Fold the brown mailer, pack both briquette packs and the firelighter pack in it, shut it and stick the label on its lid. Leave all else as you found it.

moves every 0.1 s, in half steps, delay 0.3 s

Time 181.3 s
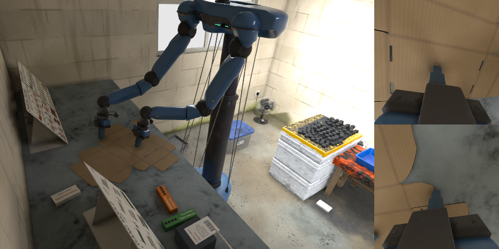C532 R389724557487598484420500561000e459643608 L445724543475597497422482560000e538658552

R503472492
R509468489
R515466484
R523470477498500496500
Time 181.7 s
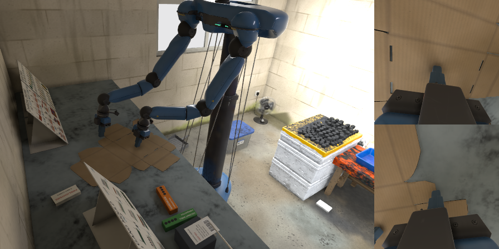C532 R389719557487598484421499561000e461645609 L445724543475597497422482560000e538658552

R534484470494500491500
R539496466490500486500
R534506470486500481500
R532512471484500477500
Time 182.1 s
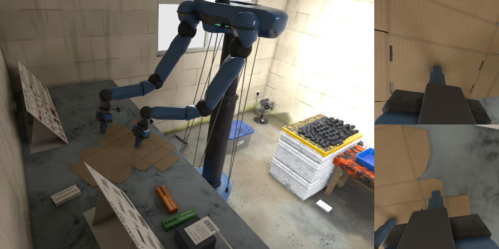C532 R395712553488598482421502561000e465647610 L445724543475597497422482560000e538658552

R537516467480500472500
R538522465478500471500
R534534470478500471500
R528544476481500475500
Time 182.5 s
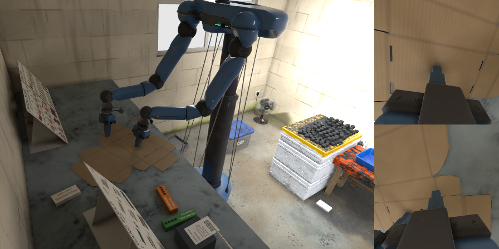C532 R404713546503596471422520560000e466648609 L445724543475597497422482560000e538658552

R518548483490500486500
R506526492499500497500
R491478503506500506500
R475436517512500515500
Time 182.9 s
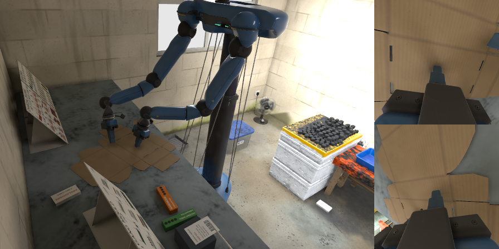C532 R411720540520588458428543555000e462645608 L445724543475597497422482560000e538658552

R461416534518500524500
R458424537518500524500
R474462521
R489494505
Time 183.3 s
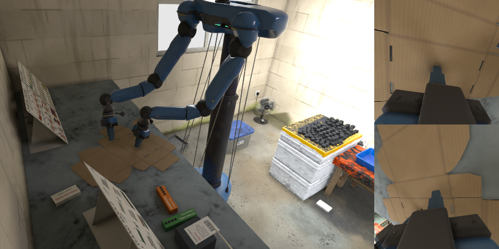C532 R409712542513592463425534557000e464647609 L445724543475597497422482560000e538658552

R496504499503500499500
hold
hold
hold
